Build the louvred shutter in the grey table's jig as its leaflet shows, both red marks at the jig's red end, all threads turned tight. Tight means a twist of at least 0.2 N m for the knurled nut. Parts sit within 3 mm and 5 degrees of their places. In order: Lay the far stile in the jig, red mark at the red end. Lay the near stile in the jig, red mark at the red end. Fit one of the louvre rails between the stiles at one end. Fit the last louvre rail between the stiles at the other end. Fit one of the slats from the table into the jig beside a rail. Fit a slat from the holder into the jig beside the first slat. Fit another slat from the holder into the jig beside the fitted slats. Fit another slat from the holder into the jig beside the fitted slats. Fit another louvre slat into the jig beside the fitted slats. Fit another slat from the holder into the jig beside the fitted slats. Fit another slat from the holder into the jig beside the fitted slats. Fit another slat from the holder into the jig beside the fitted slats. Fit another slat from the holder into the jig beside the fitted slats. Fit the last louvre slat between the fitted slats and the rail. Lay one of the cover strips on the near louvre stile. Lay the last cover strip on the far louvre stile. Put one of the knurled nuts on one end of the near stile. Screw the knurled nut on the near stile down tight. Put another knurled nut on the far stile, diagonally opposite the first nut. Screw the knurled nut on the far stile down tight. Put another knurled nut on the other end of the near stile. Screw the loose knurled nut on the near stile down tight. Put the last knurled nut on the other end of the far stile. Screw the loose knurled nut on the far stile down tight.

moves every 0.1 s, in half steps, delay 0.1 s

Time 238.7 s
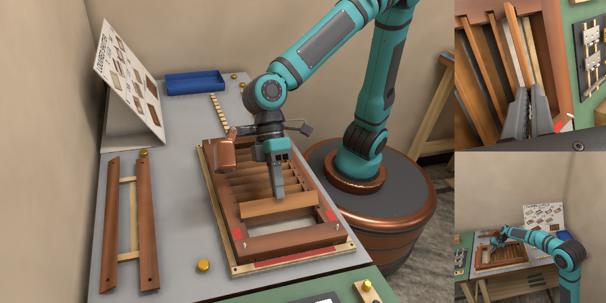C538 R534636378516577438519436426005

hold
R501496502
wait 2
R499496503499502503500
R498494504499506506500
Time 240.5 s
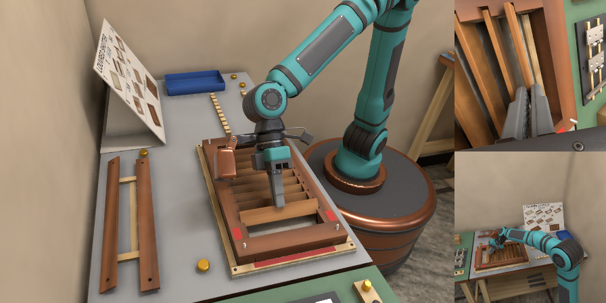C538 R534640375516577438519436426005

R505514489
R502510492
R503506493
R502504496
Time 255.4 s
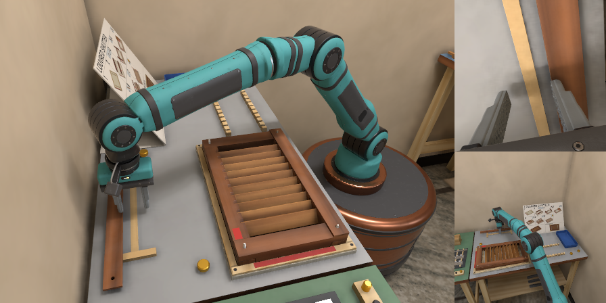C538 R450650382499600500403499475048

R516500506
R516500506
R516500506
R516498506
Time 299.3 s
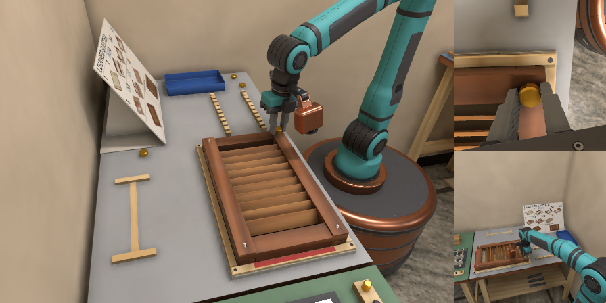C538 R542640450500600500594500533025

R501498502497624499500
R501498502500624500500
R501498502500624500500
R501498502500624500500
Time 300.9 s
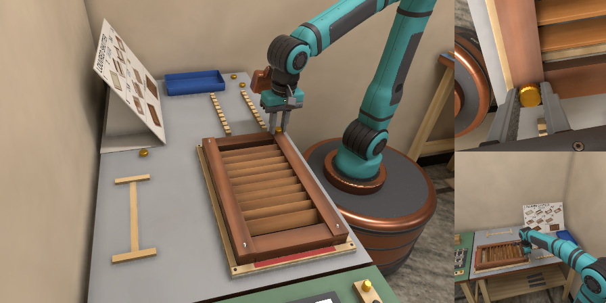C538 R542641450499600499402499478026

R502498503500532500500
hold
hold
R502498503500536500500
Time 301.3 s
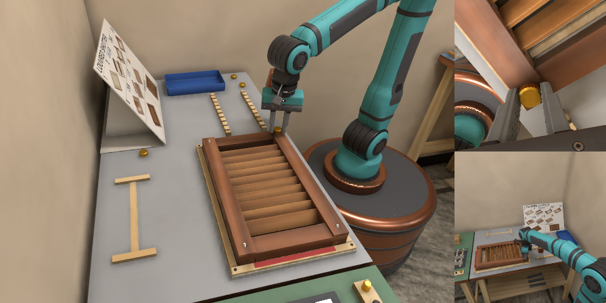C538 R542641450499600499401499510025

R502498503500572500500
R501498502499598498500
R501498502499596498500
R502498503500566500500
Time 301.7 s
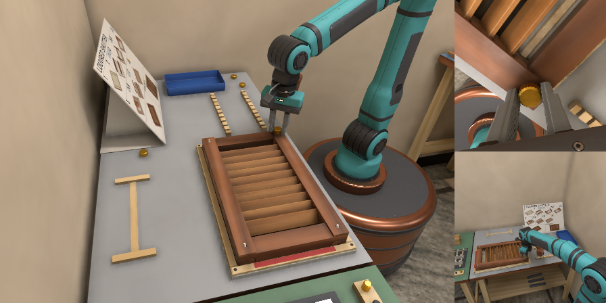C538 R542641450499600499411500545026

hold
hold
hold
R501498502500502500510
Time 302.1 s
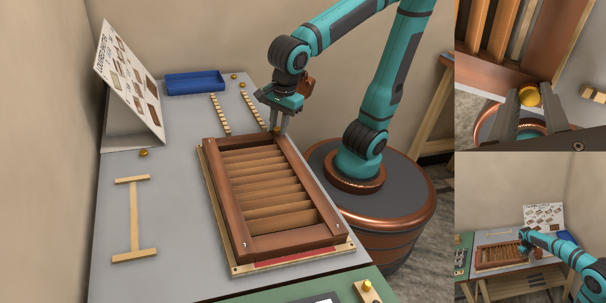C538 R542641450499600500426500568025

R501498502500502500509
hold
hold
R501494502
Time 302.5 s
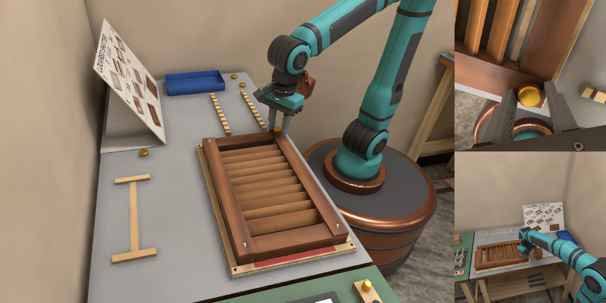C538 R542641450499600500427500568034

R501480502
R502464506
R497456521500492500500
R492458539500482500500
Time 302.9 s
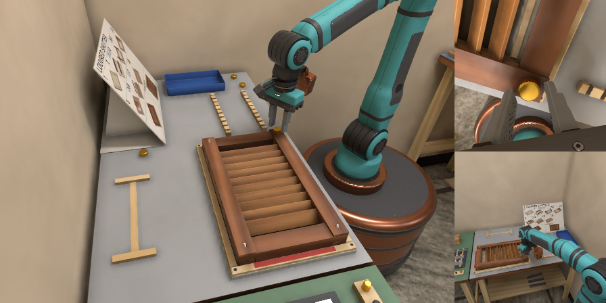C538 R542637451499600500427500568034

R487474559500466500500
R484490576500454500500
R481504590500446500500
R479508598500444500504
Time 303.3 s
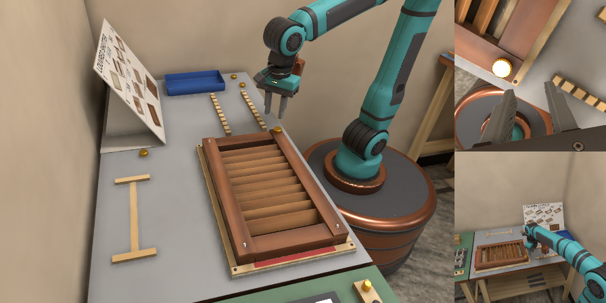C538 R539633462500600499413500549034

R479510601501442502500
R479510601503442501500
R479510601503442501500
R477510602503444501500
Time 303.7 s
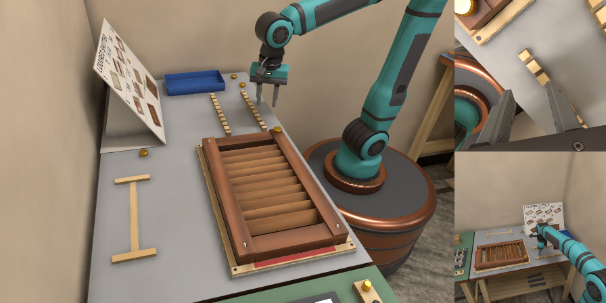C538 R535635480501600499401501514038

R477510602501444502500
R477510602501442502500
R478510599501442502500
R478510599504442502500
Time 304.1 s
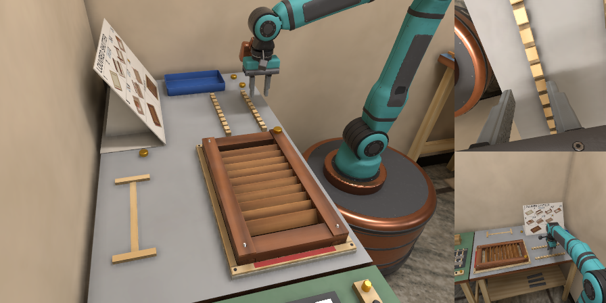C538 R530637499501600498403500476038

R479510601504444502500
R479510601503442501500
R479510601501442502500
R478510599501442502500
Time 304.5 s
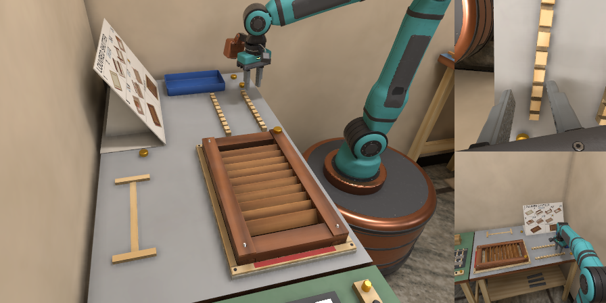C538 R526639518501600499418500442038

R479510601501444502500
R478510599503444501500
R479508594503446501500
R481508583503452501500
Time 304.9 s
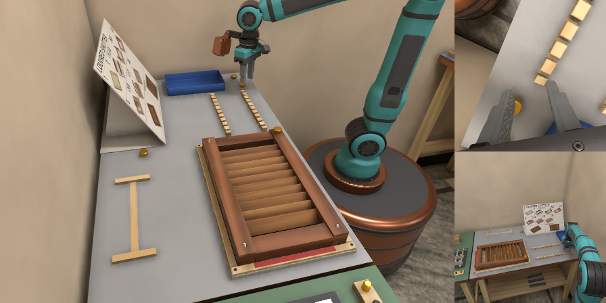C538 R522641536500600499445500417038

R486510562501464502500
R492510542501476502500
R497506521
hold
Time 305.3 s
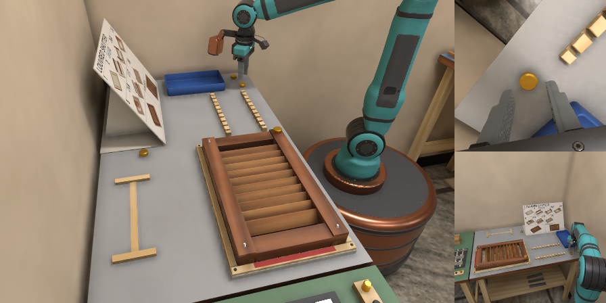C538 R519643547500600499464500407038

hold
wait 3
R502498496
hold
hold
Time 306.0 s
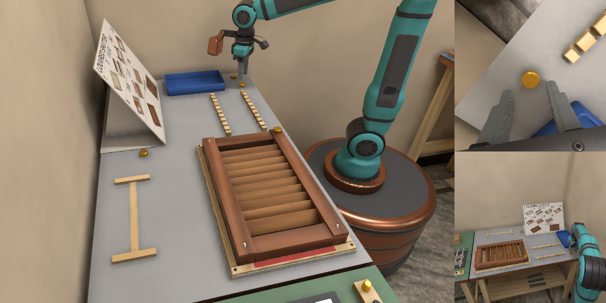C538 R519643548500600500465500406038

hold
R502506499
R502516499
R502524499
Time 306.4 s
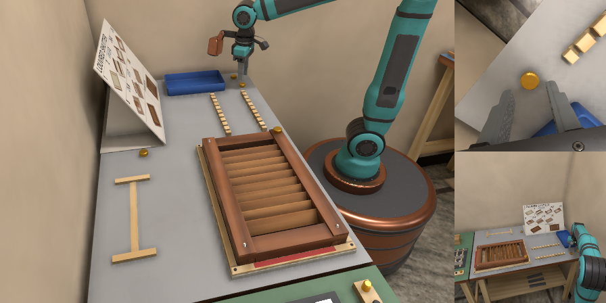C538 R519644548500600500465500406038

R504528499
R504528499
R503528501
R502524499
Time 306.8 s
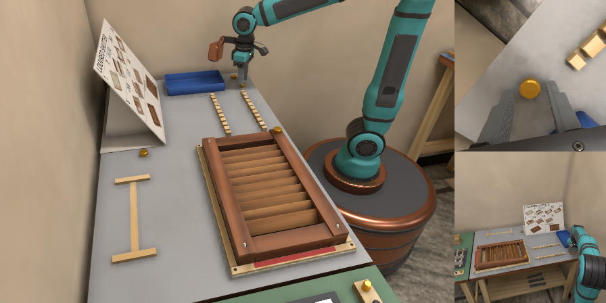C538 R519650548500600500465500406038

R502520499
R502512499
hold
hold
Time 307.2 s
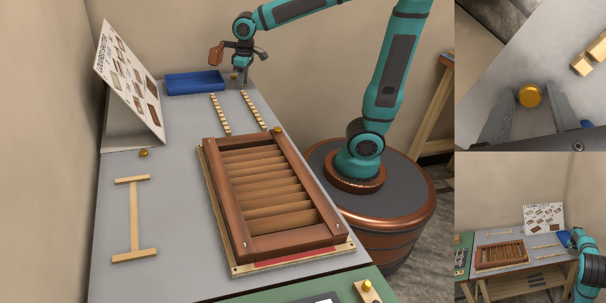C538 R519653547500600500465500406038

R502498499500500500462
hold
hold
hold
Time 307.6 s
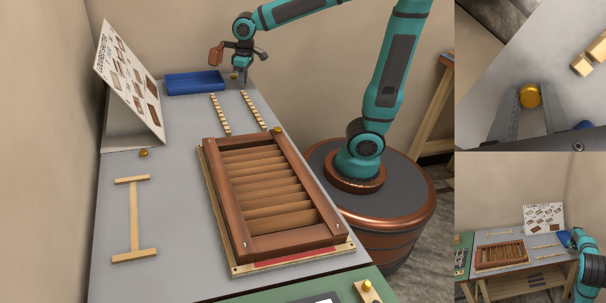C538 R519654547500600500465500406025

R502494499
R502480499
R502462496
R500438483
R501426466500498500500
